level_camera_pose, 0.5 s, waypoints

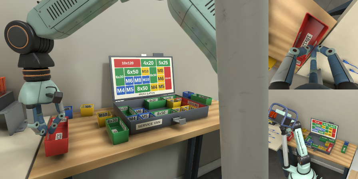R -256 206 349, 0 100 0, -89 0 -45, 0, tips 0 -9 146, 5 4 146, -6 4 146. Base. Camera 268, 0 23 97, 100 0 0
R436552337500600500411500455000t500500500i500500500m500500500 B500500500

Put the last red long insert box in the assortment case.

R445538341502600499422501437020t500522486i477485480m524485480
